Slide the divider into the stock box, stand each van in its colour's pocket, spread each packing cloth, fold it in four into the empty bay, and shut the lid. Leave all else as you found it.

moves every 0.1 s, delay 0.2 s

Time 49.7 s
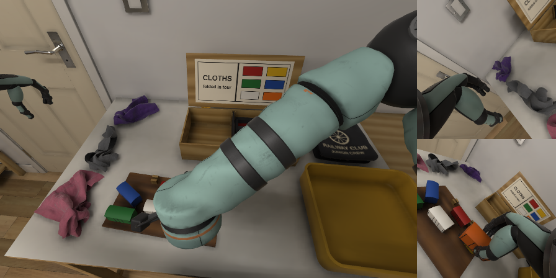C547 R492603303500600500500500600028t513519604i518559605m503559605e557522295 L383582355500600500485500401050t513492605i518430606m504430605e371539259 E505538

R533498526
R533498526
R533498526501501499500
R533499526
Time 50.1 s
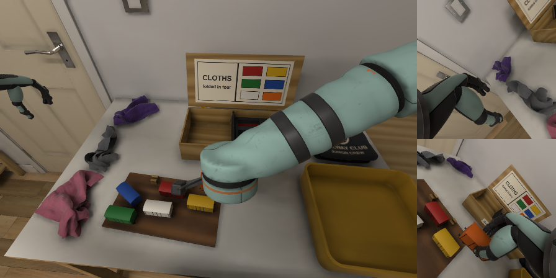C547 R504602313500600499502501600028t513519604i518559605m503559605e570521294 L383582355500600500485500401050t513492605i518430606m504430605e371539259 E505538

R533499526500502500500
R533498526
R533499526501501500500
R533499526501501500500
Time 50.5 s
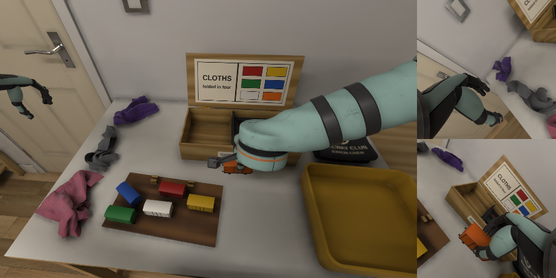C547 R519602326500600500503500600028t513519604i518559605m503559605e583522291 L383582355500600500485500401050t513492605i518430606m504430605e371539259 E505538

R533498526
R533498526500502500500
R532498526
R533499525501501500500
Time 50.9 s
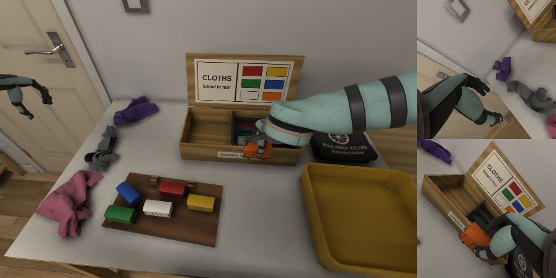C547 R533602338500600500504500600028t513519604i518559605m503559605e594524286 L382582355500600500485500401050t513492605i518430606m504430605e371539259 E505538

R533499525501501500500
R532500525
R530506523501501500500
R525512520501501500500
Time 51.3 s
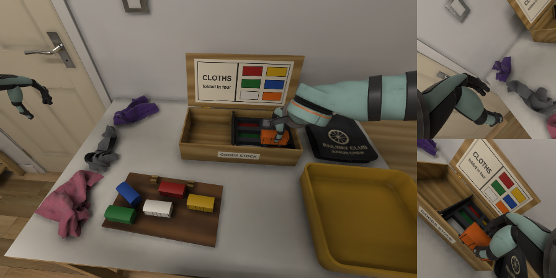C547 R547602350500600500507500600027t513519604i518559605m503559605e600527283 L382582355500600500485500401050t513492605i518430606m504430605e371539259 E505538

R515518512
R507522504
R503520500
R500515499
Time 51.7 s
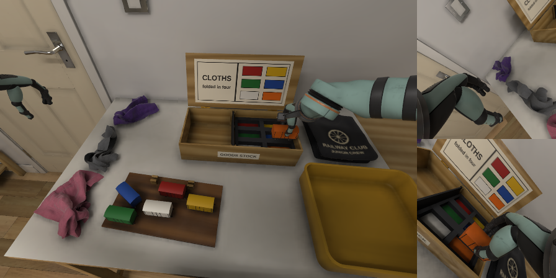C547 R558608359500600500508500600027t513519604i518559605m503559605e601532284 L382582355500600500485500401050t513492605i518430606m504430605e370539259 E505538

R500510498
R501505498
R501501499
hold
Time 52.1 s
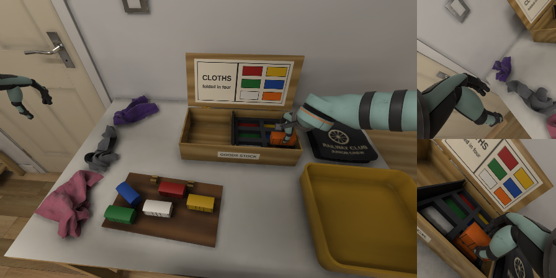C547 R558615359500600500508500600027t513519604i518559605m503559605e601537285 L382582355500600500485500401050t513492605i518430606m504430605e371539259 E505538

hold
R500499498
R501501498500501500500
R501502499
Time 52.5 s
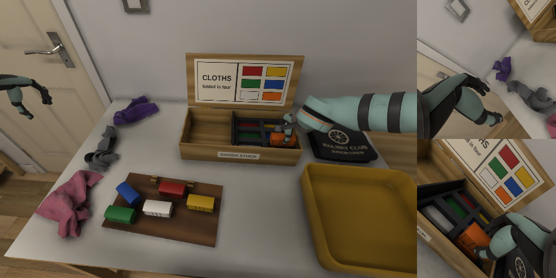C547 R558616359500600500508500600027t513519604i518559605m503559605e601537286 L382582355500600500485500401050t513492605i518430606m504430605e371539259 E505538

R501503499
R500503499
R500503499
R501504499
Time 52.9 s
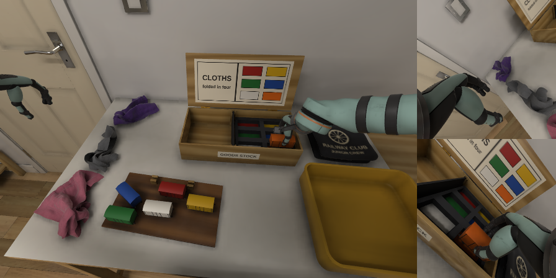C547 R558618359500600500509500600027t513519604i518559605m503559605e600539286 L382582355500600500485500401050t513492605i518430606m504430605e371539259 E505538

R501504498
R501504498
R501504499
R500503499
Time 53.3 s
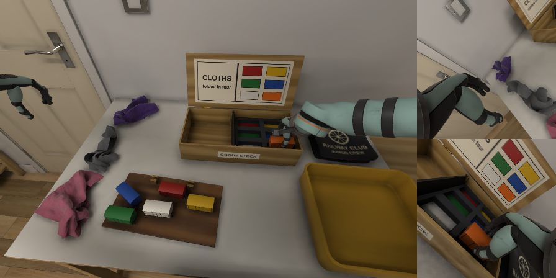C547 R558620359500600500508500600027t513519604i518559605m503559605e600540286 L382582355500600500485500401050t513492605i518430606m504430605e371539259 E505538

R500503499
R501503499
hold
R501500498
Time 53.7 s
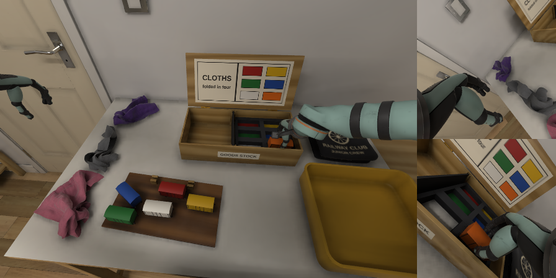C547 R558622359500600500509500600028t513519604i518559605m503559606e600541287 L382582355500600500485500401050t513492605i518430606m504430605e371539259 E505538

hold
Ri499493498
R500500499
hold
hold
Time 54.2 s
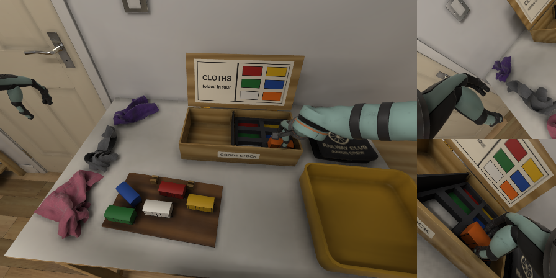C547 R558623359500600500509500600027t513519604i518559605m503559606e600542287 L382582355500600500485500401050t513492605i518430606m504430605e371539259 E505538

R501499499
R502499499
R503499499
R503499499
R503499499500499499500
R502499499499499497500
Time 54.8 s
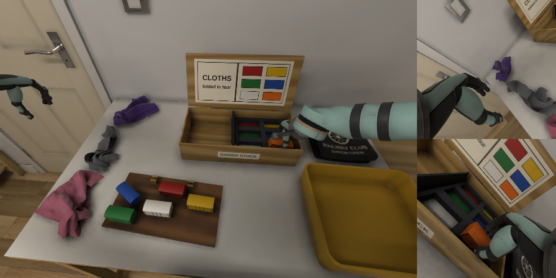C547 R559623359500600500508500600027t513519604i517559605m503559606e600542287 L382582355500600500485500401050t513492605i518430606m504430605e371539259 E505538

R501499499499500496500
R499499499500500495500
R498499499500500494500
R499499498500500495500
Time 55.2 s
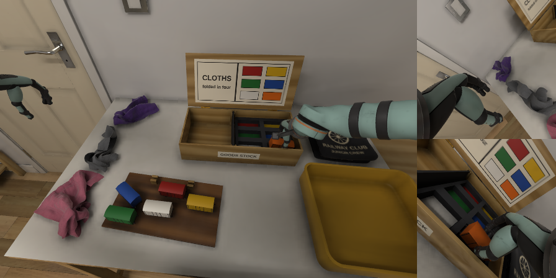C547 R559623359505600499508501600027t513519604i517559605m503559606e598541288 L382582355500600500485500401050t513492605i518430606m504430605e371539259 E505538

R499500498499500496500
R499500499499500496500
hold
R499500499500500499500
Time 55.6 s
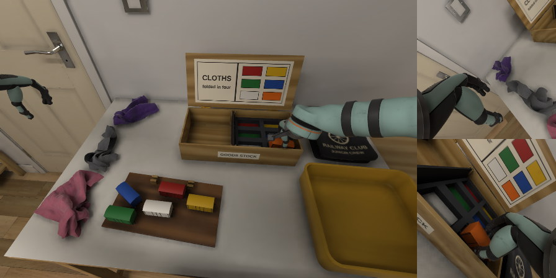C547 R559623359511599498508501600027t513519604i517559605m503559606e596540289 L382582355500600500485500401050t513492605i518430606m504430605e371539259 E505538

hold
hold
R500499498
hold
